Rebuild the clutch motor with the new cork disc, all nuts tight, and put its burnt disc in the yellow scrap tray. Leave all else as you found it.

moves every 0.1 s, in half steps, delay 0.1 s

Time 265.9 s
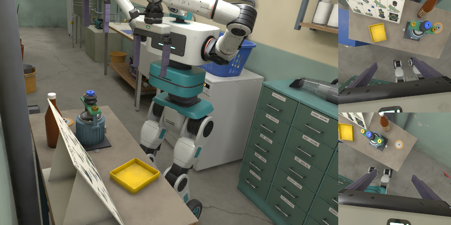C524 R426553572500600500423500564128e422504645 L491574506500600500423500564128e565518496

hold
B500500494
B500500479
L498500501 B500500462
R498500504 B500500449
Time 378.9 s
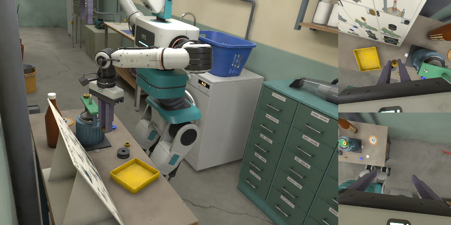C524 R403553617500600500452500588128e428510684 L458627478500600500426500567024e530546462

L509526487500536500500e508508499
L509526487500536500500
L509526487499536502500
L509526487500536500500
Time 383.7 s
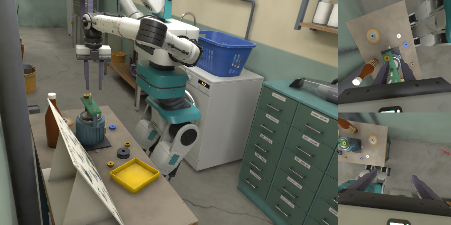C524 R403553617500600500452500588128e428510683 L433605524501600500595499531040e492534476

L468538499500512503500
L491536499e492512501
L501530498e498506499
L500522500
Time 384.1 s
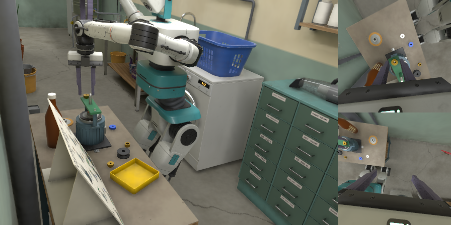C524 R403553617500600500452500588128e428510683 L428613524500600500597500524040e486538478

L500514500
hold
hold
L500500500500500500460
hold
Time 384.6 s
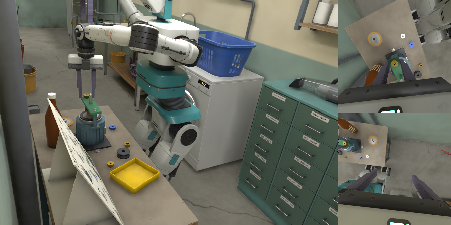C524 R403553617500600500452500588128e428510684 L428615524500600501597500524040e486539478

hold
hold
hold
hold
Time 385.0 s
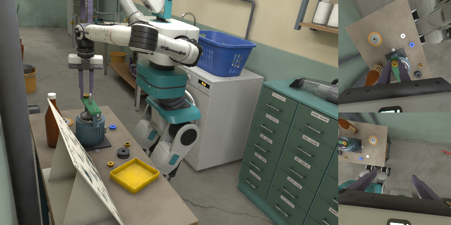C524 R403553617500600500452500588128e428510684 L428615524500600501597500524023e486539478

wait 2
L500498500500460500500
L500498500498418499500
L500498500498400499500e500482507
L500498500500394500500
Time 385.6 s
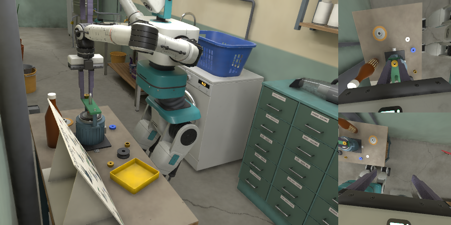C524 R403553617500600500452500588128e428510684 L428615524500600500580500560023e486538478

L500498500500392500500e501478508
L500498500498390499500
L500498500498390499500
L500498500500390500500e501480508
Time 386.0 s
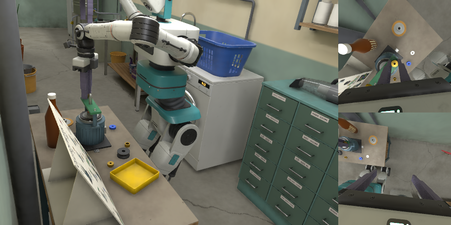C524 R403553617500600500452500588128e428510683 L428615524500600500499500600023e486533480

L500498500500390500500
L500498500500392500500e502476511
L500498500500392500500
L500498500500390500500e501476513
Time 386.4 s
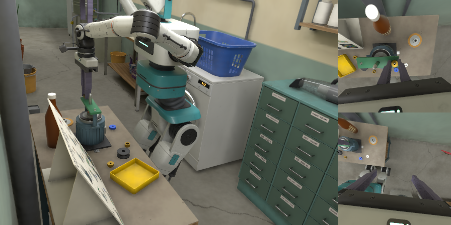C524 R403553617500600500452500588128e428510684 L428615524500600500433500574023e487529481

L500498500500390500500
L500498500500390500500e501474516
L500498500500390500500
L500498500500396500510e501474518
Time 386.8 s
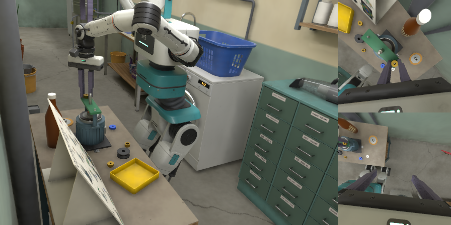C524 R403553617500600500452500588128e428510684 L428615524500600500401500490023e487523485

L500498500500426500500
L500498500500458500500
L500498500500482500500
hold
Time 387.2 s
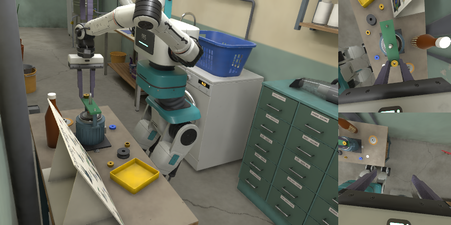C524 R403553617500600500452500588128e428510684 L427615524500600500412500453033e487520487

hold
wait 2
L500500500500542500500
L500500500500582500500e501520486
L501502498501600498500
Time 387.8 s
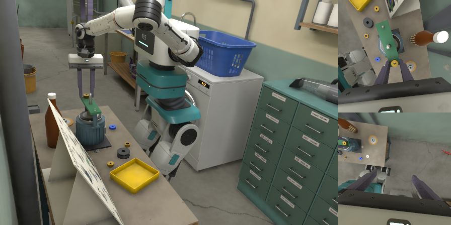C524 R403553617500600500452500588128e428510684 L428615524500600500402500482033e487522485

L500500500500608500500e499522484
L500500500500610500500
L502502501500610500500
L500502500500608500500e498522489
